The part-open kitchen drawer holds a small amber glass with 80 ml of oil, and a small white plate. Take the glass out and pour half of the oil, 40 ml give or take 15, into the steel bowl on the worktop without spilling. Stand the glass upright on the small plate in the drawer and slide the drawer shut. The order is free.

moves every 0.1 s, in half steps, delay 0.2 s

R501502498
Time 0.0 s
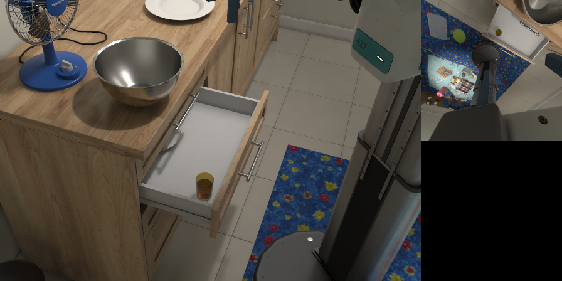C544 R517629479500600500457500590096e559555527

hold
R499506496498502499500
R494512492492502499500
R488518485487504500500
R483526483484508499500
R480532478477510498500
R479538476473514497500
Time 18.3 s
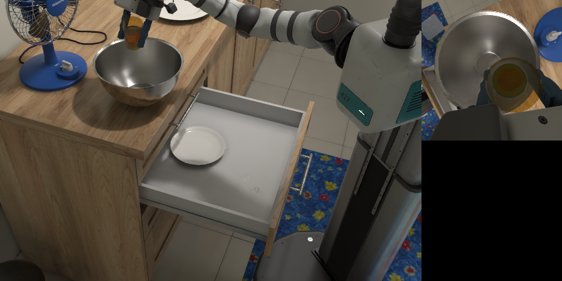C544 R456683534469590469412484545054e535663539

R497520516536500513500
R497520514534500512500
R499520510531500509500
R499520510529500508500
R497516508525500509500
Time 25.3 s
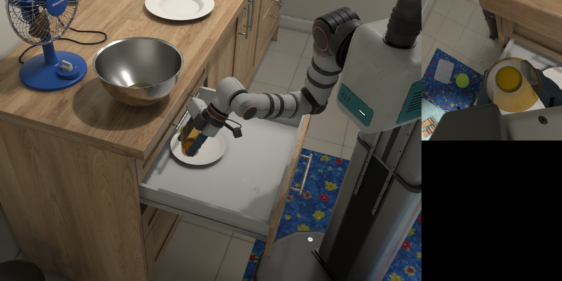C544 R495737481449583478461500592054e585709515

R509570596501534498500
R506568597502534501500
R502566598502534501500
R497566599502534501500
R494566597502536501500
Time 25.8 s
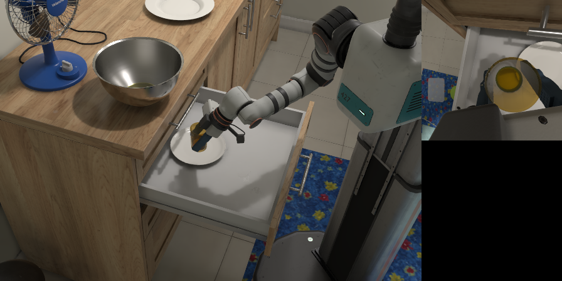C544 R498757508445583494491501600054e590699535

R492568595503536499500
R488566583503532499500
R488560566502528501500
R492546540502520501500
R496530518503512499500
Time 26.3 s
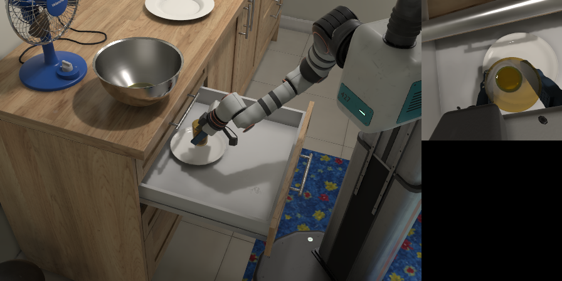C544 R496775534446583512523501597054e585699536

R497516503
hold
hold
hold
hold
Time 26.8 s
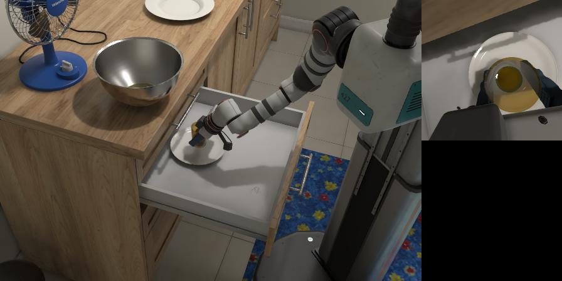C544 R495783540448583518533500595054e581702531

hold
R498500499
hold
hold
hold
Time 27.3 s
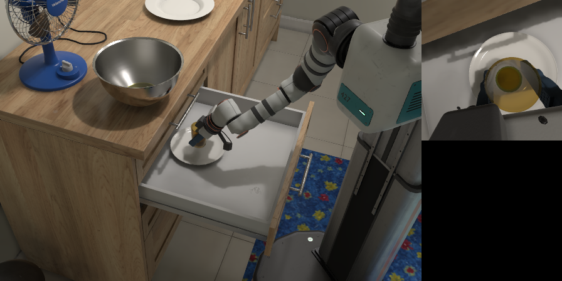C544 R495783540448583518533500595054e581702530

R501504498
R501508498
R503510499
R503512499
R501512498
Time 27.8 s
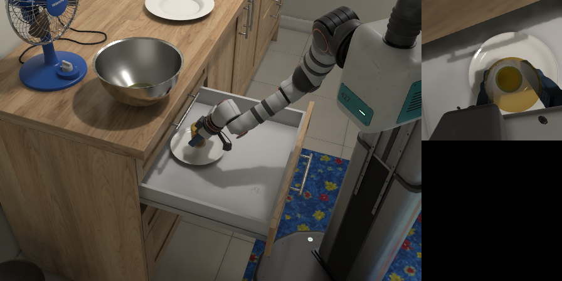C544 R495784540448583518533500595054e581703530

R499510497
R500510500
R500512500
R501512498
R501512498
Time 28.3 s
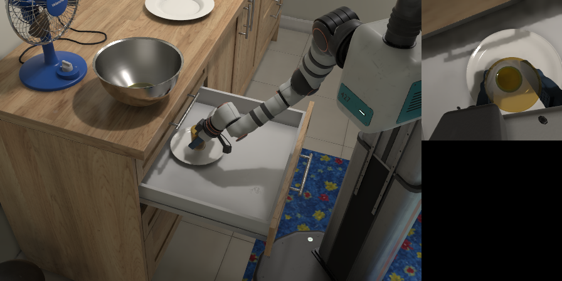C544 R495787540448583518532500595054e579704527

R503512499
R503510499
R501500498
hold
hold
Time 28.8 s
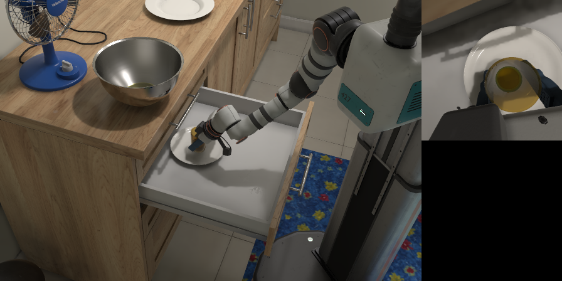C544 R495789540447583518532500595054e578705525

hold
hold
hold
R500502500500500500522
hold
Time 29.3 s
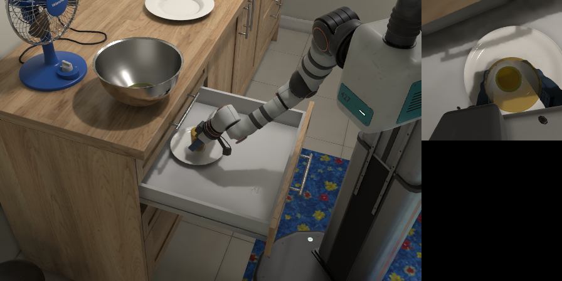C544 R495789540448583518533500595054e578705526

hold
hold
hold
hold
R501500496
